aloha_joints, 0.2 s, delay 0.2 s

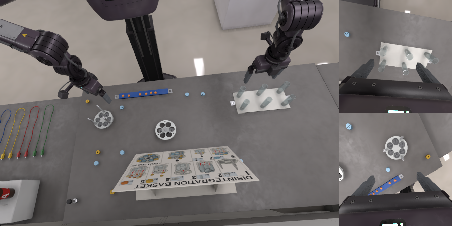R joints 102 53 -115 124 -73 -2 14, 373 -204 162, 0 0 -100, -57 -82 0, 110. L joints 114 79 -129 90 -75 4 100, 421 498 160, 0 0 -100, 0 100 0, 110. Torso joints 817. Base. Camera 788 111 790, -40 -2 -92, 14 99 -9
[1.998, 1.379, -2.249, 1.579, -1.307, 0.075, 1.753, 1.00, 1.784, 0.932, -2.015, 2.165, -1.272, -0.043, 0.238, 1.00, 0.817, 0.000, 0.000, 0.000]

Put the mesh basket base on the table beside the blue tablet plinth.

[2.011, 1.406, -2.245, 1.600, -1.319, 0.060, 1.747, 1.00, 1.789, 0.941, -2.013, 2.191, -1.277, -0.050, 0.255, 1.00, 0.817, 0.065, -0.011, 0.000]
